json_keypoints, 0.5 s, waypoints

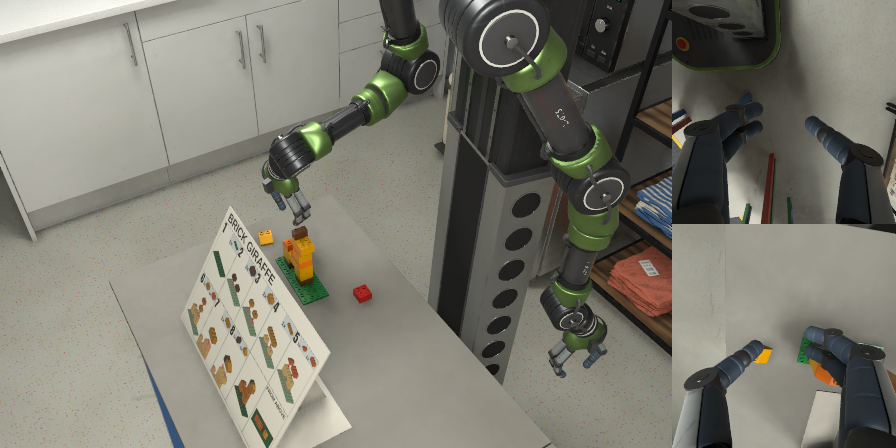R 272 -221 900, -15 -5 -99, -41 91 1, 46, tips 0 -32 145, 12 31 146, -12 31 147. L -239 262 684, -2 0 -100, -99 13 2, 46, tips 0 32 145, 12 -31 147, -12 -31 147. Base. Camera 551 972 1985, -23 -70 -68, -95 33 -2
{"right": {"points": [290.3, -214.7, 1018.8, 285.5, -251.1, 899.9, 258.8, -191.1, 900.7], "thumb": [0.0, -32.0, 145.0], "index": [11.5, 31.0, 146.3], "middle": [-11.5, 30.6, 146.6]}, "left": {"points": [-237.2, 261.9, 803.7, -272.2, 266.6, 684.3, -206.6, 257.8, 683.1], "thumb": [0.0, 32.2, 145.3], "index": [11.5, -31.1, 146.8], "middle": [-11.5, -31.1, 146.8]}, "base": [0.0, 0.0, 0.000]}

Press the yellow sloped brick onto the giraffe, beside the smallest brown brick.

{"right": {"points": [318.8, -217.1, 992.7, 339.5, -250.1, 874.6, 279.1, -224.3, 875.0], "thumb": [0.0, -32.2, 145.0], "index": [11.5, 31.1, 146.2], "middle": [-11.5, 30.8, 146.6]}, "left": {"points": [-237.1, 262.0, 803.6, -272.1, 266.6, 684.3, -206.7, 257.8, 683.0], "thumb": [0.0, 31.8, 145.3], "index": [11.5, -31.0, 147.1], "middle": [-11.5, -31.0, 147.1]}, "base": [0.1, 0.0, 0.000]}
